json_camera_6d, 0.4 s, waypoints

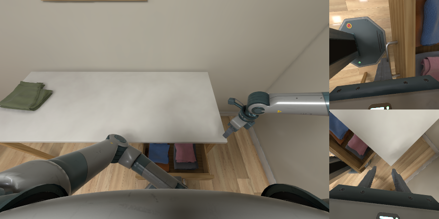R 354 124 701, 0 57 82, 83 -45 32, 58. L 62 473 770, -1 46 89, 0 -89 46, 0. Base. Head 0 55. Camera 1629, 0 -57 -82
{"right": {"position": [0.354, 0.124, 0.701], "rotation": [-0.554, -0.684, 0.475, 0.832, -0.452, 0.321], "gripper": 0.058}, "left": {"position": [0.062, 0.473, 0.770], "rotation": [-1.000, -0.002, -0.005, -0.001, -0.886, 0.463], "gripper": 0.000}, "base": [0.000, 0.000, 0.000], "head": [0.000, 0.960]}

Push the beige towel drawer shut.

{"right": {"position": [0.354, 0.125, 0.702], "rotation": [-0.555, -0.683, 0.475, 0.832, -0.452, 0.321], "gripper": 0.058}, "left": {"position": [0.062, 0.406, 0.818], "rotation": [-1.000, -0.002, -0.004, 0.000, -0.892, 0.452], "gripper": 0.000}, "base": [0.000, 0.000, 0.000], "head": [0.000, 0.959]}
